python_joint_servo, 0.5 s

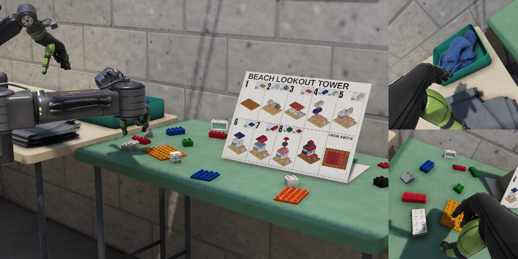R joints 90 17 -90 93 52 -75 93, 556 38 84, 5 25 -97, 99 -12 2, 33, tips 15 13 125, 15 79 126, 6 43 74, -10 40 66, -21 39 59. L joints 99 75 -65 108 72 -99 49, 451 414 249, 0 0 -100, -92 -39 0, 96, tips 15 12 123, 21 -106 124, 4 -106 125, -13 -107 122, -28 -104 102. Torso joints 286. Base. Camera -356 -1574 564, 56 79 -25, 81 -58 -1
right.servo_j([1.573, 0.295, -1.563, 1.625, 0.911, -1.301, 1.625])
right.gripper.move(0.033)
right.move_thumb(0.015, 0.013, 0.125)
right.move_index(0.015, 0.079, 0.126)
right.move_middle(0.006, 0.043, 0.074)
right.move_ring(-0.010, 0.040, 0.066)
right.move_little(-0.021, 0.039, 0.059)
left.servo_j([1.733, 1.303, -1.132, 1.881, 1.255, -1.733, 0.853])
left.gripper.move(0.096)
left.move_thumb(0.015, 0.012, 0.123)
left.move_index(0.021, -0.106, 0.124)
left.move_middle(0.004, -0.106, 0.125)
left.move_ring(-0.013, -0.107, 0.122)
left.move_little(-0.028, -0.104, 0.102)
torso.move(0.286)
base.move(0.000, 0.000, 0.000)

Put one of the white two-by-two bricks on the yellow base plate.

right.servo_j([1.385, 0.677, -1.458, 1.722, 0.864, -0.866, 1.626])
right.gripper.move(0.029)
right.move_thumb(0.015, 0.017, 0.125)
right.move_index(0.016, 0.078, 0.125)
right.move_middle(0.006, 0.043, 0.075)
right.move_ring(-0.011, 0.040, 0.066)
right.move_little(-0.020, 0.039, 0.059)
left.servo_j([1.728, 1.308, -1.133, 1.882, 1.254, -1.727, 0.853])
torso.move(0.288)
